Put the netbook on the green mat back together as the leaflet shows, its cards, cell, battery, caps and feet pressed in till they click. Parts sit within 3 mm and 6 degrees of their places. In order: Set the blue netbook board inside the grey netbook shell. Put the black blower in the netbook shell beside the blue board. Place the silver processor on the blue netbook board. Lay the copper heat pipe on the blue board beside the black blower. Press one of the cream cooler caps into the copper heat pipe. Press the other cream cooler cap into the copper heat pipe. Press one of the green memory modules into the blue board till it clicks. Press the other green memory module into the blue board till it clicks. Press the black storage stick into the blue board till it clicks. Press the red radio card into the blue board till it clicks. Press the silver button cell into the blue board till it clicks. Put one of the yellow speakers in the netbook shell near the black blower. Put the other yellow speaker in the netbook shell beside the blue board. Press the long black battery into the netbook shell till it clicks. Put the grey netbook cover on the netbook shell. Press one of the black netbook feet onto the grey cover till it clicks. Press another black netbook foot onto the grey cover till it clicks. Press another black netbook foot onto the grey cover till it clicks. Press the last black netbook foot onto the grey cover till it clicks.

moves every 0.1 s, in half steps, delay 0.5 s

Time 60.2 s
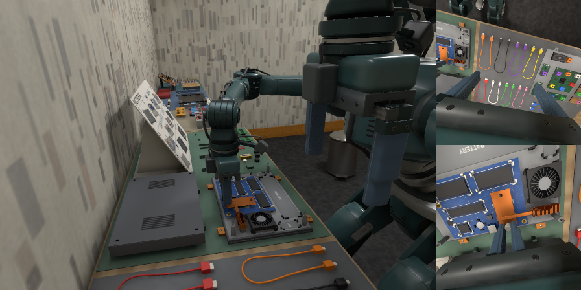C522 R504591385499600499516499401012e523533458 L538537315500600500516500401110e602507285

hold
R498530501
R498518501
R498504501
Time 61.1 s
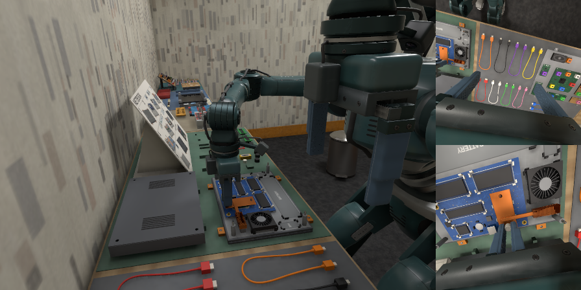C522 R504592385499600498516498401012e523534459 L539537316500600500516500401110e602507285

hold
hold
hold
R498498501
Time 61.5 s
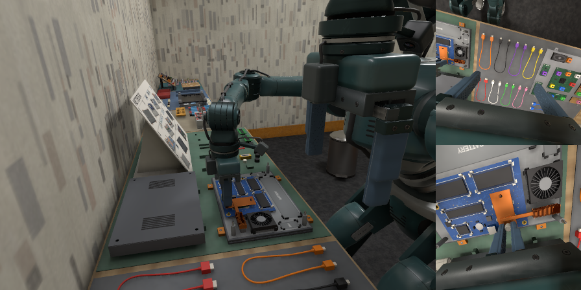C522 R504592385499600498516498401012e523534459 L538537315500600500516500401110e602507285

R501482504
R502464513500498500500
R508462542500488500500e500472540
R516472573502476499500
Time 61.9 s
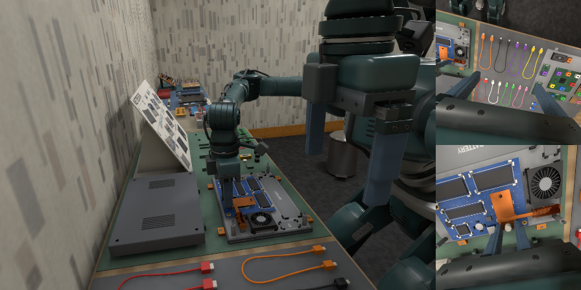C522 R504592385499600498516498401025e523534459 L538537315500600500516500401110e602507285

R521484587500468500500
R521494587500464500500
R520500582502464499500
R520500578502464499500
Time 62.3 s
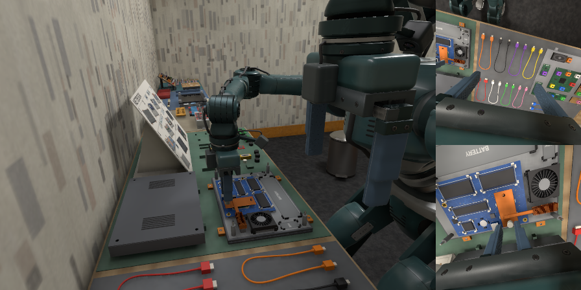C522 R504587387499600498518498402025e523533460 L538537315500600500516500401110e602507285

R519500576502462499500
R516500573502464499500
R516502573502464499500e527498571
R517502570500464500500
